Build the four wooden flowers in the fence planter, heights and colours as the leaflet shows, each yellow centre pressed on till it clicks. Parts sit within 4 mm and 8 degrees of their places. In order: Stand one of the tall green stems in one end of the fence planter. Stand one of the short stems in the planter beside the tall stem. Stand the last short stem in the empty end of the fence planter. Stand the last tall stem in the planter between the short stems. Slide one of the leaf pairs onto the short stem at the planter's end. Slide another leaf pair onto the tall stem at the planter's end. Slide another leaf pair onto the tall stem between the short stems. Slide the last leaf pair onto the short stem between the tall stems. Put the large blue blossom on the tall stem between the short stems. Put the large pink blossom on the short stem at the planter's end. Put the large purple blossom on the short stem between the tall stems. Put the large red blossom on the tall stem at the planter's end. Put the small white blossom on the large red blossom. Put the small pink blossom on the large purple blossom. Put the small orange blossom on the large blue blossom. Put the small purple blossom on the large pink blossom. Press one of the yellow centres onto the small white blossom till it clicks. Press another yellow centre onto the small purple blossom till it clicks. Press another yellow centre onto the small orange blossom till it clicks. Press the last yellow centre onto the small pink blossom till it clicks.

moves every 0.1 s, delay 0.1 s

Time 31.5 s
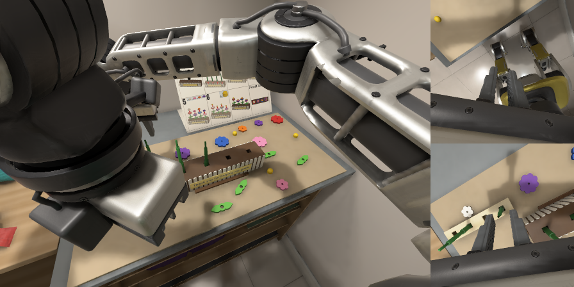C544 R448574341497596529599499511025e521514312 L475553271500600501592500461018e404487272 E487544

hold
hold
hold
R500508499500499500500
R501517499
R501527500
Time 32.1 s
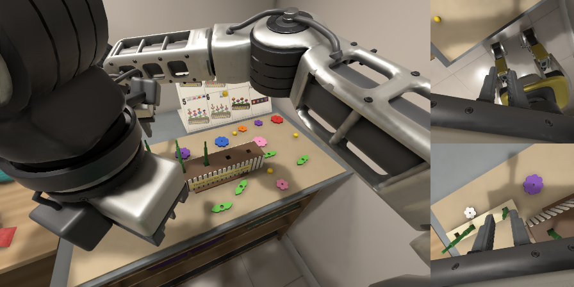C544 R446576341497596529599500512025e519515311 L475553271500600501592500461018e404487272 E487544

R500532500
R500528500
R500519500
R500509500
R500503500500500500475
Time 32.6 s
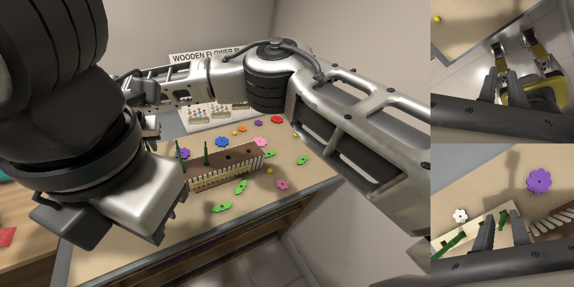C544 R447590341497596529599500512025e518523312 L475553271500600501592500461018e404487272 E487544

R500500500
hold
hold
R500498500
R500491500
